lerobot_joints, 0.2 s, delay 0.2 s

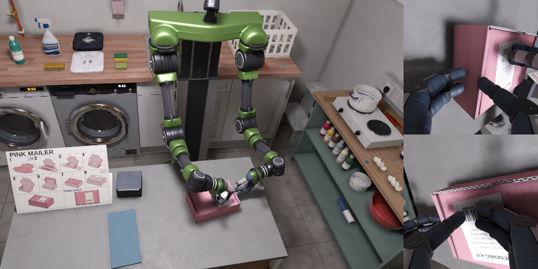R joints -8 28 77 64 -92 106, 619 14 87, -2 41 -91, 4 -91 -41, 12, tips 0 -16 146, 12 14 146, -12 13 146. L joints 10 12 89 83 -90 100, 569 98 69, 13 -67 -73, 13 -72 68, 16, tips 0 17 146, 12 -16 146, -12 -16 147. Torso joints 628. Base. Camera 1407 -377 1354, -68 20 -70, 19 98 9
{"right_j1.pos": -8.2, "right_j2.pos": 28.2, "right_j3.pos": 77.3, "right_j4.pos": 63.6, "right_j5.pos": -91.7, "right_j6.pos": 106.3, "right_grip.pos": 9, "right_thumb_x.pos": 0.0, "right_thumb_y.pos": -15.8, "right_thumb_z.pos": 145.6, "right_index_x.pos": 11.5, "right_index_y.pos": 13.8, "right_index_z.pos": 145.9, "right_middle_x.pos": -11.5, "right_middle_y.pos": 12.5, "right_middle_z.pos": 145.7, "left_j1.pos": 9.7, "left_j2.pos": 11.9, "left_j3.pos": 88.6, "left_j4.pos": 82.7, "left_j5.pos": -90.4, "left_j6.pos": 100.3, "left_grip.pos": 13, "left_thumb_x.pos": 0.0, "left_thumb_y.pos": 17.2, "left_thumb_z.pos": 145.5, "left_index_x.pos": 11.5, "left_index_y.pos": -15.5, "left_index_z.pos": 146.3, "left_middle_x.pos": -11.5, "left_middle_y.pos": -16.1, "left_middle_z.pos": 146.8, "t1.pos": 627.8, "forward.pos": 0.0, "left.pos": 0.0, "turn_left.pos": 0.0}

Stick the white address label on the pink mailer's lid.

{"right_j1.pos": -6.3, "right_j2.pos": 29.1, "right_j3.pos": 77.2, "right_j4.pos": 64.1, "right_j5.pos": -93.7, "right_j6.pos": 106.2, "right_grip.pos": 12, "right_thumb_x.pos": 0.0, "right_thumb_y.pos": -15.1, "right_thumb_z.pos": 145.6, "right_index_x.pos": 11.5, "right_index_y.pos": 16.5, "right_index_z.pos": 147.0, "right_middle_x.pos": -11.5, "right_middle_y.pos": 17.5, "right_middle_z.pos": 147.7, "left_j1.pos": 9.4, "left_j2.pos": 11.9, "left_j3.pos": 89.5, "left_j4.pos": 82.1, "left_j5.pos": -90.5, "left_j6.pos": 101.5, "left_grip.pos": 0, "left_thumb_x.pos": 0.0, "left_thumb_y.pos": 6.5, "left_thumb_z.pos": 141.7, "left_index_x.pos": 11.5, "left_index_y.pos": -16.2, "left_index_z.pos": 146.1, "left_middle_x.pos": -11.5, "left_middle_y.pos": -16.1, "left_middle_z.pos": 146.9, "t1.pos": 627.1, "forward.pos": 0.0, "left.pos": 0.1, "turn_left.pos": 0.0}
